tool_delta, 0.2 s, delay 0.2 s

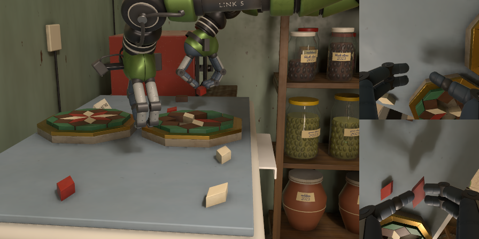R 55 199 1160, 0 100 1, 96 0 27, 14, tips 0 -16 130, 12 15 130, -12 15 131. L -75 206 801, 0 100 1, -32 -1 95, 32, tips 0 25 129, 12 -24 131, -12 -24 130. Base. Camera 273, 0 24 97, 100 2 0

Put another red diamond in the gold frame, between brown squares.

R442462499500499459486t500505497i500496498m500495498 L551450500500501469499t500500500i500500500m500500500 B500500500
